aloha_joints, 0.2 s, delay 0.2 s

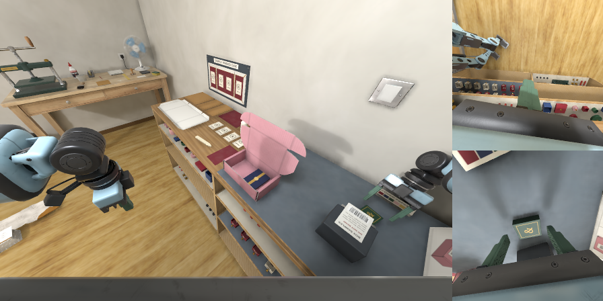R joints 89 71 -104 61 120 -83 -132, 383 -564 62, -17 39 -91, -91 -41 -1, 77. L joints 107 66 -99 132 91 -87 5, 326 279 184, 1 0 -100, 87 50 1, 0. Torso joints 511. Base. Head 0 41. Camera 106 0 584, 75 0 -66, 0 -100 0
[1.861, 1.158, -1.721, 2.307, 1.581, -1.513, 0.095, 0.00, 1.549, 1.240, -1.808, 1.056, 2.087, -1.455, -2.296, 0.70, 0.511, 0.000, 0.000, 0.000, -0.002, 0.720]

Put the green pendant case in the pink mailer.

[1.862, 1.158, -1.721, 2.307, 1.581, -1.513, 0.095, 0.00, 1.479, 1.235, -1.805, 1.095, 2.098, -1.373, -2.287, 0.70, 0.511, 0.000, 0.000, 0.000, -0.002, 0.720]
